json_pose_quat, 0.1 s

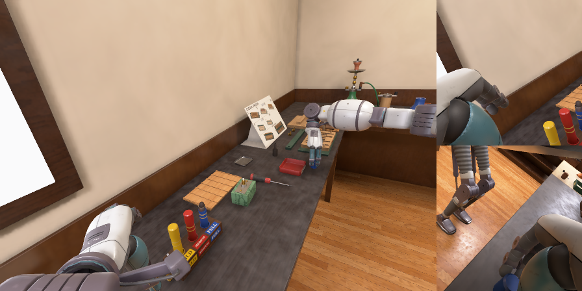R 548 -667 51, -1 0 -100, -23 97 0, 19, tips 21 39 153, 34 78 154, 8 79 154. L 647 228 264, 27 -37 -89, -86 32 -40, 119, tips 22 14 152, 30 -130 154, 6 -130 154. Base. Camera 327 346 592, 59 -70 -40, -79 -61 -10
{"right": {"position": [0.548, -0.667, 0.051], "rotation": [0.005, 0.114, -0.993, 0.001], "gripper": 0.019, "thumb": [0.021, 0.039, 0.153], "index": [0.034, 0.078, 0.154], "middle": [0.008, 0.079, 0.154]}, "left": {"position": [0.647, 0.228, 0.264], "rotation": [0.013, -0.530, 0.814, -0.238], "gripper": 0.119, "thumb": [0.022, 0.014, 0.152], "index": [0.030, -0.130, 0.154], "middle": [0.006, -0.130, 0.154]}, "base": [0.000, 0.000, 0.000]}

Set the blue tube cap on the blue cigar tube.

{"right": {"position": [0.551, -0.658, 0.087], "rotation": [0.005, 0.109, -0.994, 0.001], "gripper": 0.004, "thumb": [0.023, 0.059, 0.146], "index": [0.032, 0.068, 0.151], "middle": [0.008, 0.069, 0.150]}, "left": {"position": [0.646, 0.228, 0.265]}}
